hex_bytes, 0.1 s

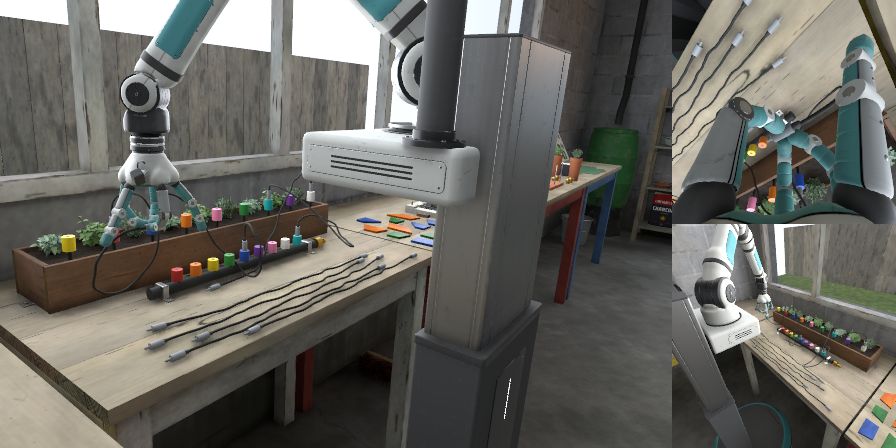R -340 271 917, 0 100 -1, -72 1 70, 9, tips 0 -12 132, 98 -32 141, 7 11 132, -7 11 132, -90 -29 145. Base. Camera 455, 1 25 97, 100 -5 0

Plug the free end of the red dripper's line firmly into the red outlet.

89D8EA7AD7FD8067D1FFF800800800800800800800800800800800800800800800800800800
